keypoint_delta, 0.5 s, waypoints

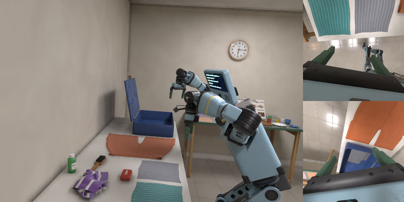R 228 240 1807, -9 98 19, -90 0 -44, 110. L 232 358 1152, 0 100 1, 35 0 94, 110. Base. Camera 662, 1 16 99, 100 -6 0

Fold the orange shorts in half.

R499501502501500500501500500 L500499501501501499501500499 B559426556
